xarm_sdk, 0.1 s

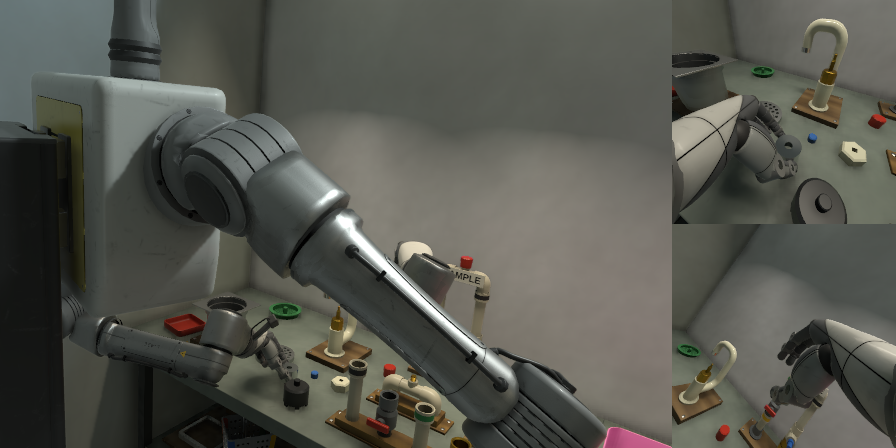R 567 -69 294, 47 48 -74, 53 52 67, 44, tips 14 21 134, 25 81 135, 7 81 135, -11 44 72. L 446 129 30, 54 -33 -78, -53 -85 0, 22, tips 14 -23 134, 16 -73 135, 7 -49 68, -11 -47 60. Base. Camera -203 -706 633, 65 72 -23, 75 -65 9
right.set_servo_cartesian([567.2, -68.7, 293.7, 137.8, -0.4, 135.1])
right.set_gripper_position(358)
right.move_thumb(13.7, 20.8, 133.7)
right.move_index(25.4, 80.7, 135.4)
right.move_middle(6.6, 80.7, 135.0)
right.move_ring(-10.9, 43.6, 71.5)
left.set_servo_cartesian([446.1, 129.2, 30.4, 180.0, -39.1, -31.7])
left.set_gripper_position(178)
left.move_thumb(14.0, -22.9, 133.9)
left.move_index(16.1, -73.0, 135.0)
left.move_middle(7.2, -48.6, 67.7)
left.move_ring(-10.7, -47.0, 60.2)
base.move(0.0, 0.0, 0.0)

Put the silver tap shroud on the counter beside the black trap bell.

right.set_servo_cartesian([567.3, -68.8, 293.8, 137.9, -0.4, 135.1])
right.set_gripper_position(357)
right.move_thumb(13.2, 20.8, 133.7)
right.move_index(25.2, 80.2, 135.3)
right.move_middle(7.3, 80.5, 134.9)
right.move_ring(-10.8, 43.1, 70.9)
left.set_servo_cartesian([444.8, 129.4, 19.7, 179.8, -39.0, -31.6])
left.set_gripper_position(50)
left.move_thumb(14.0, -40.9, 130.0)
left.move_index(18.5, -56.5, 130.1)
left.move_middle(7.2, -47.9, 67.8)
left.move_ring(-10.7, -47.1, 60.2)
base.move(0.0, 0.1, 0.0)
